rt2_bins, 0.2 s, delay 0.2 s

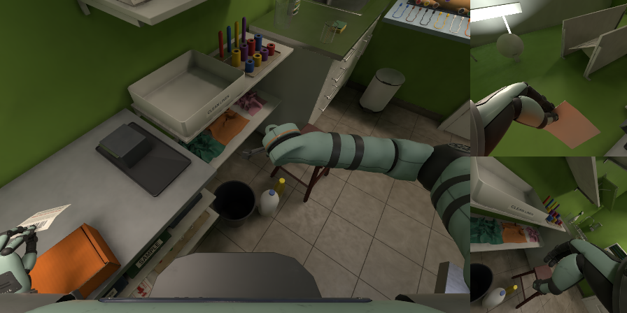R 452 -98 1031, 14 -1 -99, 99 -9 14, 36, tips 13 15 105, 18 63 105, 3 64 105. L 190 427 1081, 88 32 -34, -29 -21 -93, 0, tips 13 -34 104, 19 -41 105, 4 -44 105. Base. Head 0 54. Camera 68 2 1526, 57 0 -82, 0 -100 0

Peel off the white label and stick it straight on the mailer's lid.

0 127 128 128 128 128 128 141 128 128 128 128 128 128 128 128 128 114 125 127 129 122 139 255 128 128 128 128 128 128 128 128 128 128 128 128 128 128
